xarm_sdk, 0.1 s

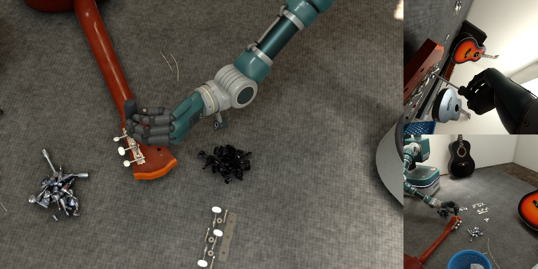R 597 -493 156, 75 -65 -10, 66 73 19, 19, tips 4 28 123, 22 61 125, 4 63 126, -13 64 123, -27 63 109. Camera 823 -87 1004, -34 -33 -88, -80 60 8
arm.set_servo_cartesian([597.1, -492.8, 156.4, 117.4, 77.6, 75.9])
arm.set_gripper_position(164)
arm.move_thumb(4.1, 28.4, 123.2)
arm.move_index(21.6, 60.6, 125.2)
arm.move_middle(4.0, 63.3, 126.4)
arm.move_ring(-12.9, 64.1, 122.9)
arm.move_little(-27.0, 62.9, 108.6)

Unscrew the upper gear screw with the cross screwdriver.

arm.set_servo_cartesian([594.6, -493.2, 153.0, 106.1, 77.5, 79.3])
arm.set_gripper_position(34)
arm.move_thumb(11.2, 50.6, 117.0)
arm.move_index(20.8, 49.6, 121.2)
arm.move_middle(3.8, 56.8, 123.9)
arm.move_ring(-12.5, 59.9, 121.7)
